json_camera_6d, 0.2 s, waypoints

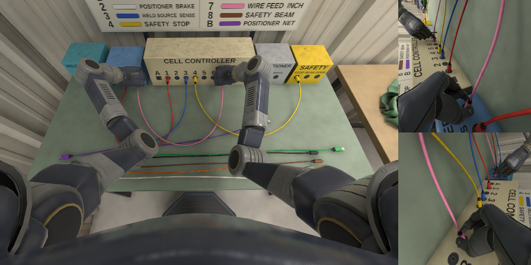R 107 -237 752, 11 -28 95, -98 10 14, 3, tips 17 35 124, 16 60 126, 6 45 63, -10 43 56, -22 42 51. L -275 -233 750, -16 -29 94, -98 -4 -18, 4, tips 16 -32 125, 16 -57 127, 7 -45 63, -10 -43 56, -22 -41 51. Base. Head 0 63. Camera 621, 0 -45 -89
{"right": {"position": [0.107, -0.237, 0.752], "rotation": [0.137, 0.954, 0.267, -0.985, 0.102, 0.142], "gripper": 0.003, "thumb": [0.017, 0.035, 0.124], "index": [0.016, 0.060, 0.126], "middle": [0.006, 0.045, 0.063], "ring": [-0.010, 0.043, 0.056], "little": [-0.022, 0.042, 0.051]}, "left": {"position": [-0.275, -0.233, 0.750], "rotation": [-0.089, 0.957, 0.276, -0.984, -0.040, -0.176], "gripper": 0.004, "thumb": [0.016, -0.032, 0.125], "index": [0.016, -0.057, 0.127], "middle": [0.007, -0.045, 0.063], "ring": [-0.010, -0.043, 0.056], "little": [-0.022, -0.041, 0.051]}, "base": [0.000, 0.000, 0.000], "head": [-0.001, 1.101]}

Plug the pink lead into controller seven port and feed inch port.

{"right": {"position": [0.108, -0.236, 0.745], "rotation": [0.135, 0.954, 0.268, -0.985, 0.100, 0.143], "gripper": 0.005, "thumb": [0.017, 0.032, 0.124], "index": [0.016, 0.063, 0.126], "middle": [0.006, 0.045, 0.063], "ring": [-0.010, 0.043, 0.056], "little": [-0.022, 0.042, 0.051]}, "left": {"position": [-0.275, -0.232, 0.743], "rotation": [-0.088, 0.957, 0.278, -0.984, -0.040, -0.176], "gripper": 0.007, "thumb": [0.016, -0.029, 0.125], "index": [0.015, -0.060, 0.126], "middle": [0.007, -0.045, 0.064], "ring": [-0.011, -0.043, 0.056], "little": [-0.021, -0.041, 0.051]}, "base": [0.000, 0.000, 0.000], "head": [-0.001, 1.101]}
